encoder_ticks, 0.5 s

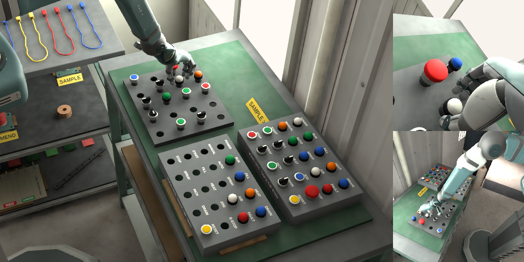R joints -7 81 77 -15 0, 674 93 62, 0 0 -100, 99 13 0, 39, tips 16 20 124, 21 74 125, 4 74 125. Torso joints 939. Camera -113 -1072 1276, 41 56 -72, 82 -58 2
1966,2974,2923,1875,2047,39,16,20,124,21,74,125,4,74,125,939

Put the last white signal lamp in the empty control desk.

1966,2974,2923,1875,2046,29,15,25,124,21,70,125,4,69,125,939
